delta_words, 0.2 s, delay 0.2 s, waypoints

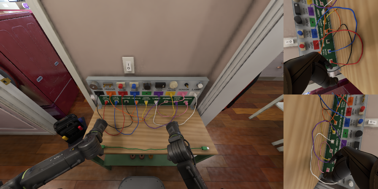R 201 533 250, 65 65 39, -51 0 86, 16, tips 12 19 105, 13 59 105, 5 37 62, -8 34 55, -18 33 50. L -262 542 272, -64 65 41, -53 1 -85, 15, tips 12 -20 105, 13 -59 105, 5 -36 62, -8 -33 55, -18 -33 50. Base. Head 0 45. Camera 1462, 0 71 71, 100 0 0

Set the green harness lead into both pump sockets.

R right 109 down 22 near 42 cw 17 open 1t500500499i500500500m501500500r500500500l500500499 L right 16 down 20 near 58 tipnear 1 ccw 17 open 1t500499500i499500500m500500500r500500499l500500500 B500500500 E501501
